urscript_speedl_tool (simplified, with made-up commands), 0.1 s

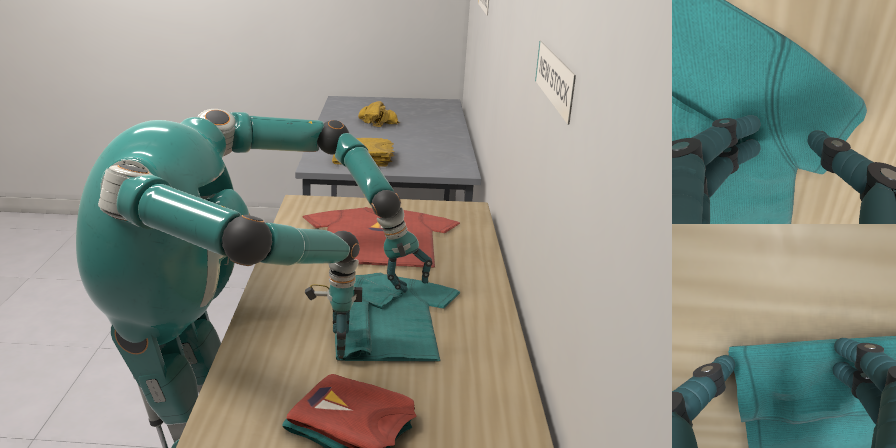R 17 917 1485, -1 100 0, 1 0 100, 85, tips 0 -51 146, 12 51 147, -12 51 147. L 211 905 1753, 34 94 1, 94 -34 -1, 40, tips 0 29 145, 12 -28 147, -12 -28 146. Base. Camera 945, 0 39 92, 100 -1 0

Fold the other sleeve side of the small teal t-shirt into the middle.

right: speedl(in_tool([0.000, -0.034, 0.000, 0.00, 0.00, 0.00]), a=5)
right: rq_move(83)
right: set_thumb([0.000, 0.000, 0.000])
right: set_index([0.000, 0.000, 0.000])
right: set_middle([0.000, 0.000, 0.000])
left: speedl(in_tool([0.001, 0.043, -0.010, 0.19, 0.00, 0.00]), a=5)
left: rq_move(173)
left: set_thumb([0.000, 0.000, 0.000])
left: set_index([0.000, 0.000, 0.000])
left: set_middle([0.000, 0.000, 0.000])
set_base([0.000, 0.000, 0.00])
